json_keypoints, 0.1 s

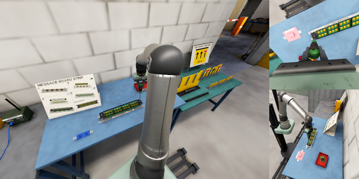R 453 -288 229, 4 -3 -100, 45 90 -1, 31. Base. Camera 0 100 713, 61 -44 -66, -59 -81 0
{"arm": {"points": [448.5, -284.1, 349.3, 441.7, -311.0, 229.8, 464.5, -265.3, 229.2]}, "base": [0.0, 0.0, 0.000]}

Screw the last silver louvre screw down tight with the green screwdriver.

{"arm": {"points": [446.9, -287.1, 349.3, 453.7, -309.2, 229.8, 452.2, -267.7, 229.2]}, "base": [0.1, 0.1, 0.000]}
